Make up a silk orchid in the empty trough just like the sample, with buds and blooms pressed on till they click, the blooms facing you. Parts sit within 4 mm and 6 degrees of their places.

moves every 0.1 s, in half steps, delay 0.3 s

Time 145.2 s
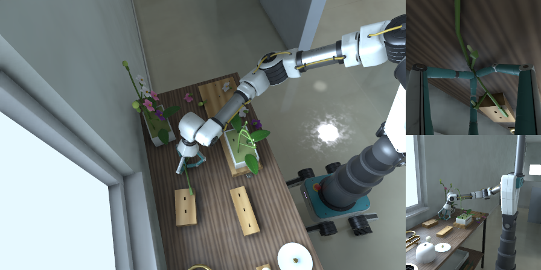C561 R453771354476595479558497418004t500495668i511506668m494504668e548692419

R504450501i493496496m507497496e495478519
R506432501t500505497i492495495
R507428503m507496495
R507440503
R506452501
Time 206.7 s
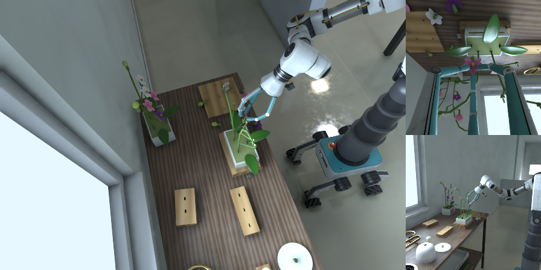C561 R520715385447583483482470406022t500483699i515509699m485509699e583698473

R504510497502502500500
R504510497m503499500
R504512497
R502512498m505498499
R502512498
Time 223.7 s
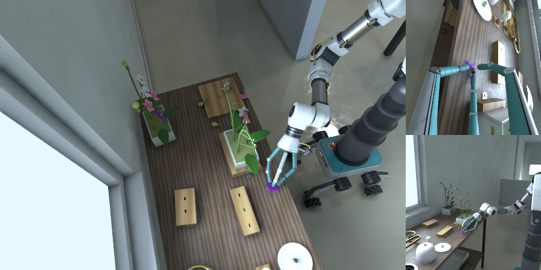C561 R547763333467564431408462509024t500482699i516509699m484509700e613729463

Rt500505500i496498500m505497500
Rt500505500i496498500m505497500
Rt500499500i496498500m501499499
Rt500503499i497498499m504497498
R502496500t500505498i495497498m507495497
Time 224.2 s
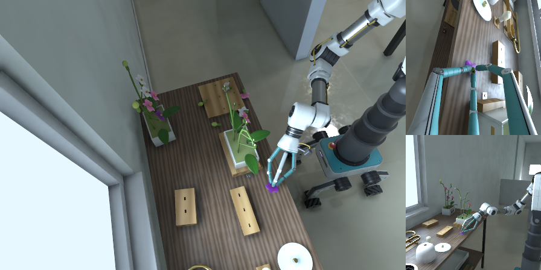C561 R547763333467564431408462509010t500489700i511506699m491506700e613729463

R504478501t500506498i496498498
R505460505
R507444507
R507442509502498500500i496497498e476484514
R505450507e477484511
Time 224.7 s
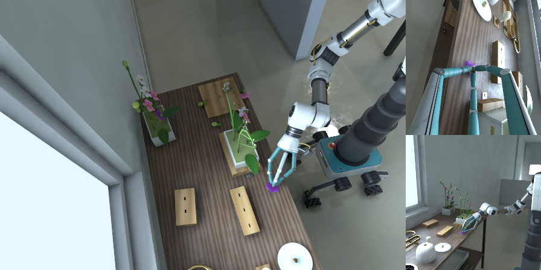C561 R547762333467564431408462509008t500489699i509505699m492505700e613728464

R505462505e483488510
R504478501500500500500e491494505
hold
R502496500
hold
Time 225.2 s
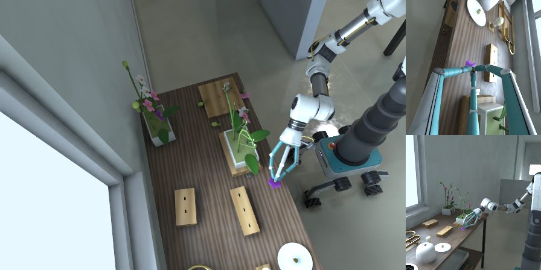C561 R548752335467565431408462508007t500490699i509505699m492505700e609726465

hold
hold
R523480523511490537500
R545462548524480571500
R566448567536472596500
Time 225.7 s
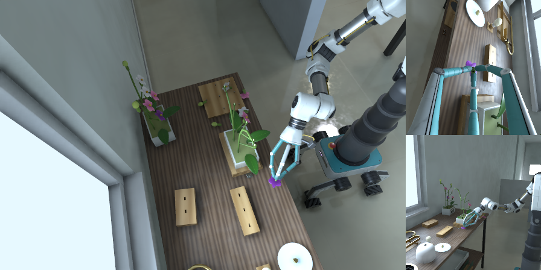C561 R548751335467564431408462508007t500490699i509505699m492505700e609726466

R569444575545472603500m505495498e523498580
R564454580553474602500e513490575
R556464585562476598500e504482570
R548480596572478593500e498476569
R539494608581482586500e491470568
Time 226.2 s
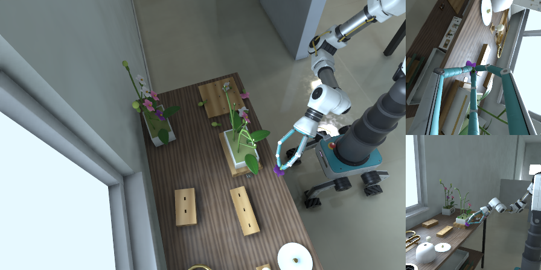C561 R555743346448556436435425487007t500490699i509505699m492505700e613727477

R529506617588484576500e485464569
R522510624590486564500e485460567
R513512621586488550500e487458564
R509510610578490535500e488460558
R506510586560492524500
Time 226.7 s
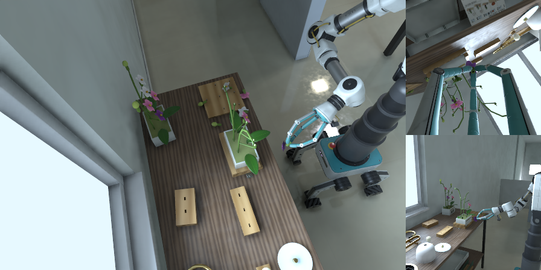C561 R563739368423542452496422437007t500490699i509505699m492505700e612722491

R502506560542496514500
R503504534525498509500
hold
hold
R502498498
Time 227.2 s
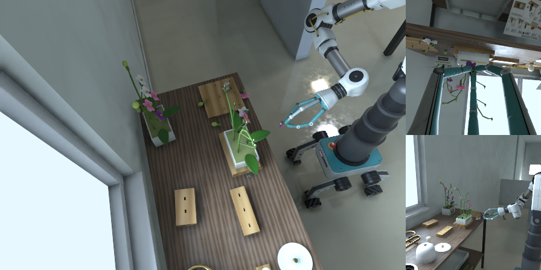C561 R564742392415542468519467407007t500490699i509505699m492505700e610714503

hold
hold
B500502500
B501507500
B502516500
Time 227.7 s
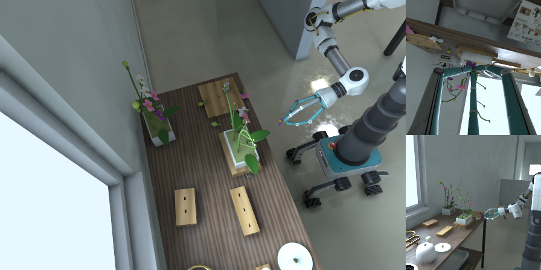C561 R564742393415542469519471406007t500490699i509505699m492505700e610714503

B503525500
B504533500
B505540500
B505546500
R502498498 B505552500
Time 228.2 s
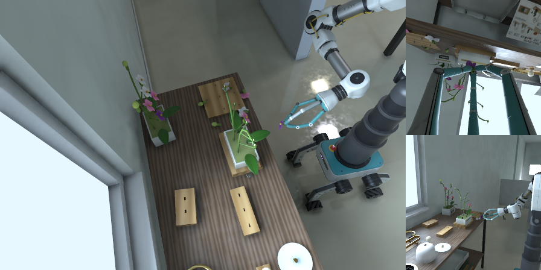C561 R564742388415542469519470407007t500490699i509505699m492505700e610715495

B506557500
B507561500
B508564500
B508567500
B508569500
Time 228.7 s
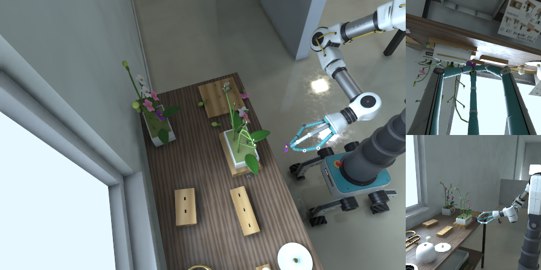C561 R566742360415542469519470406007t500490699i509505699m492505700e612715468

B508570500
B508569500
B507568500
B507565500
B507562500
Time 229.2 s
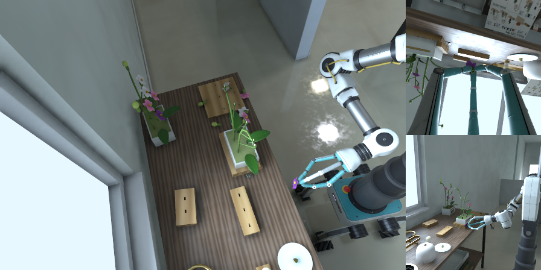C561 R569742323415542469519471406007t500490699i509505699m492505700e615714432

B507557500
B506552500
B505546500
B504540500
B504532500
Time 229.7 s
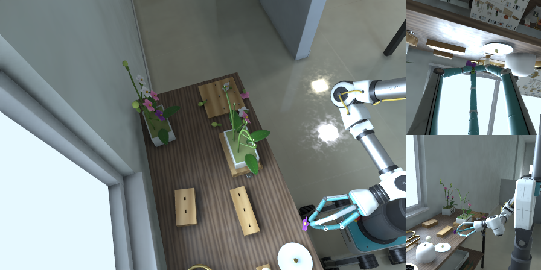C561 R571742287415542469519471406007t500490699i509505699m492505700e617714398

B503525500
B502517501
B501508501
hold
hold
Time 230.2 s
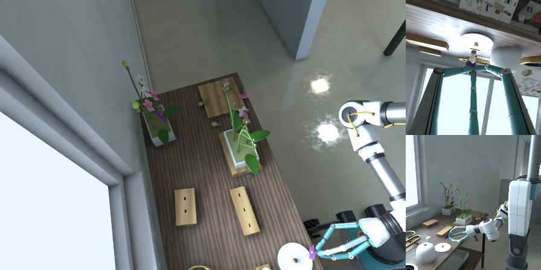C561 R573742267415542469519471406007t500490699i509505699m492505700e619714378

R485514538530494500500 B500500500
R469532567560488498500
R458544587580484497500e467442537
R457546585582482494500e464440533
R462544576572484494500
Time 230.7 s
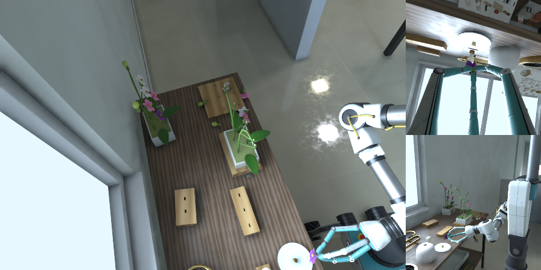C561 R572742267415543470520474406007t500490699i509505699m492505700e619713376

R471542563558486494500
R482538543540490494500
R490534526526494496500
R496526513
R499522504
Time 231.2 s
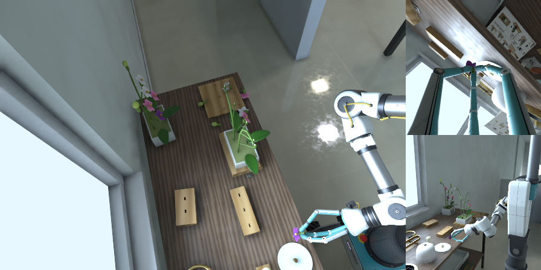C561 R564753285419557487532524408007t500490699i509505699m492505700e613703382

R502516500
R502510498
hold
hold
hold
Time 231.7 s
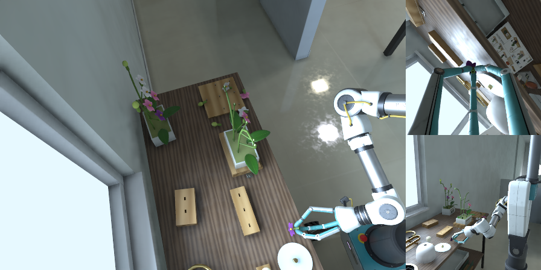C561 R562759289420560492534534412007t500490699i509505699m492505700e612702383

Rt500503499i498498499m503496498
Rt500501500i499499500m501499500
Rt500499500i501500500m499500500
Rt500499500i501501500m499501500
Rt500498500i502501500m498501500
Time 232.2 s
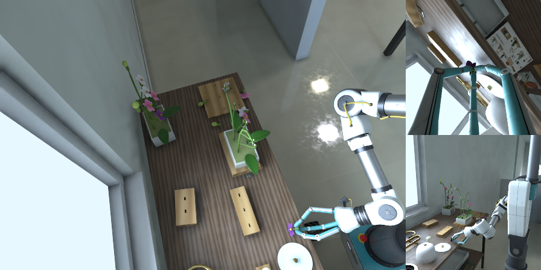C561 R562760288420560491534533412007t500490699i509505699m492505700e612702382

Rt500498500i502502500m498501500
Rt500494500i505503500m494503500
Rm494503499
hold
hold
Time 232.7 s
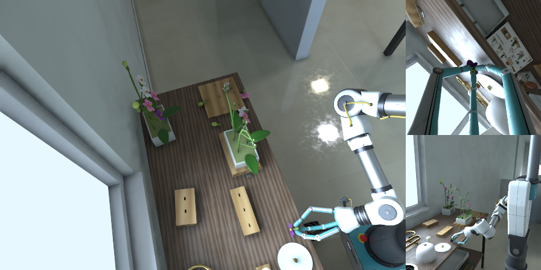C561 R562760288420560491534533412012t500487700i511506699m490506700e612702382

R506496499
R522484501
R541470502
R553460505e507498509
R555458504
